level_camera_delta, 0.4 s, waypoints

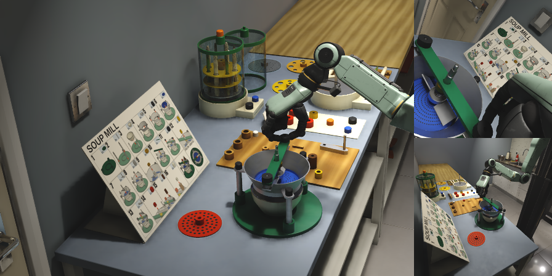R 161 892 1547, -2 100 -1, -99 -2 -14, 9, tips 22 35 129, 24 75 130, 8 53 81, -14 49 73. Base. Camera 1059, -3 49 87, 100 6 0

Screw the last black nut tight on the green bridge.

R502500500501558501491t502510496i502490496m500500496r500502496 B500500500
